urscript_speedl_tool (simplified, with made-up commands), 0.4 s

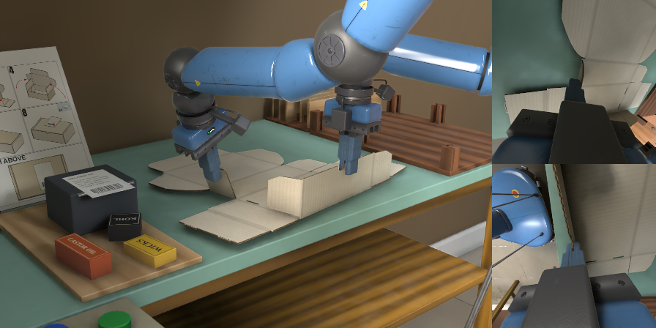R 191 396 1177, -3 100 -2, -75 -1 66, 2. L -62 403 1160, 16 92 36, 64 -37 67, 0. Base. Camera 466, 0 32 95, 100 0 0

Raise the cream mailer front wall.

right: speedl(in_tool([0.007, 0.001, 0.017, 0.00, -0.10, -0.01]), a=5)
right: rq_move(254)
left: speedl(in_tool([-0.003, 0.103, 0.068, 0.56, 0.00, -0.01]), a=5)
left: rq_move(254)
set_base([0.000, 0.000, 0.000])
